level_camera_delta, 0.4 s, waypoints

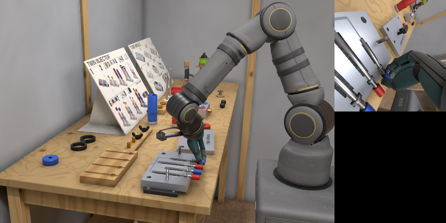R 103 441 964, 27 96 -7, 22 1 98, 9, tips 13 29 104, 19 51 106, 6 51 105. Base. Camera 476, 0 29 96, 100 -2 0

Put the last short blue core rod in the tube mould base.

R500500501500500500502t500499500i500502500m500501500 B500500500
